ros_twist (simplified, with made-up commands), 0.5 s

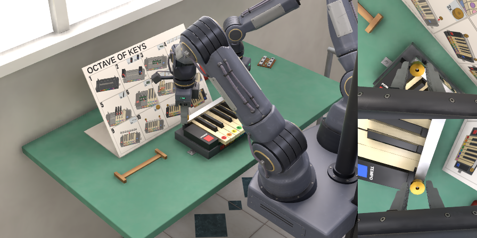R 465 -78 83, 0 0 -100, 93 37 0, 31. L 465 147 82, 0 1 -100, 64 -77 -1, 31. Base. Camera -578 1160 1132, 59 -56 -59, -70 -72 -2

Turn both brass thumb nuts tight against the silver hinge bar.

right_twist: {linear: {x: 0.000, y: 0.000, z: -0.001}, angular: {x: 0.01, y: 0.00, z: 2.08}}
right_gripper: {position: 0.031}
left_twist: {linear: {x: 0.000, y: 0.001, z: 0.000}, angular: {x: 0.00, y: -0.03, z: 2.09}}
left_gripper: {position: 0.031}
cmd_vel: {linear: {x: 0.000, y: 0.000}, angular: {z: 0.000}}
